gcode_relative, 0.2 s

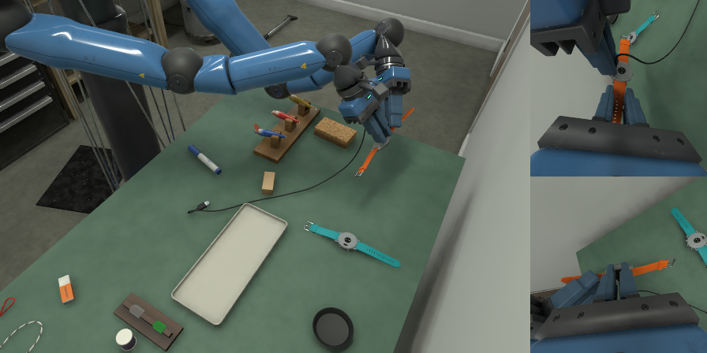R 628 364 184, 52 32 -79, 16 -95 -28, 12. L 609 421 175, 64 -49 -59, -61 13 -78, 21. Base. Camera 989 -245 765, -54 41 -74, 61 80 0

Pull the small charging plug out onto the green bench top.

T1 G91 G1 X-0.4 Y-0.5 Z0.1 A0.0 B0.0 C0.0 S8.0
T2 G91 G1 X0.0 Y0.0 Z0.0 A0.0 B0.0 C0.0 S15.3
